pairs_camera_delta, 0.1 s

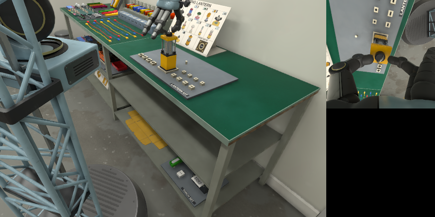R 28 -359 962, -4 81 58, -74 37 -57, 35, tips 0 -30 157, 30 123 159, 0 28 160, -30 124 157. Camera 1288, 2 -80 -60

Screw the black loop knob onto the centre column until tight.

position x=+0 y=+0 z=+2 rotation rx=+0.0 ry=+0.4 rz=+0.3 grip=-10 thumb thumb_x=+0 thumb_y=+5 thumb_z=+1 index index_x=+0 index_y=+3 index_z=-2 middle middle_x=+0 middle_y=-5 middle_z=+0 ring ring_x=+0 ring_y=+0 ring_z=+0
